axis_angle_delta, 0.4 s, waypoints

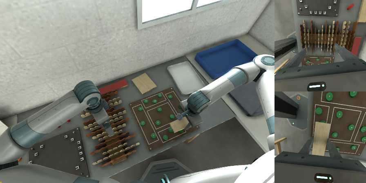R 384 -61 74, 0 -1 -100, 97 24 0, 57. L 404 361 217, 0 0 -100, 90 43 0, 128. Base. Camera 134 222 880, 53 -5 -85, -14 -99 -3

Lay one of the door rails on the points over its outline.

right position: -2.5 6.4 -1.4; rotation: 0.39 0.01 0.92 1.0; gripper: 4.4
left position: 0.0 -0.1 0.0; rotation: -0.58 0.47 0.67 0.4
base: 0.0 0.0 0.0
